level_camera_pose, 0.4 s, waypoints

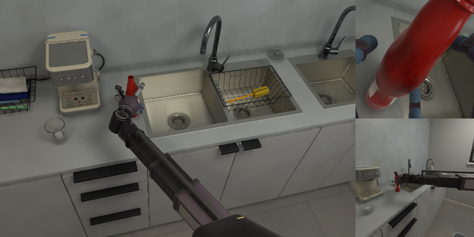R -134 1020 1002, 15 34 93, 99 0 -16, 101, tips 0 -60 147, 50 29 147, -50 29 147. Camera 1140, 4 76 65, 100 -5 0
R466755501515534593599500484101t500500500i500500500m500500500

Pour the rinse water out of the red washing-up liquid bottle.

R467755501515534593599500484098t500501500i496498500m503498500
